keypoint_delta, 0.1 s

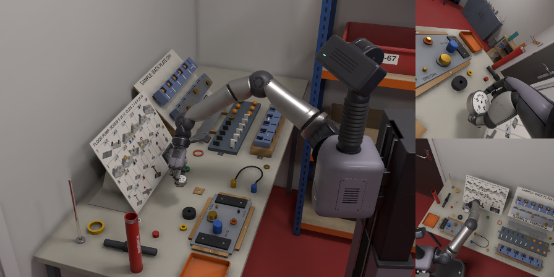R -93 1020 1362, 0 100 0, -29 0 -96, 29, tips 13 10 104, 12 66 105, 5 38 53, -8 36 48. Base. Camera 1126, 0 53 85, 100 0 0

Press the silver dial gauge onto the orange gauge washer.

R556476462494500486511500514t500509499i502491499m500500500r500500500 B500500500
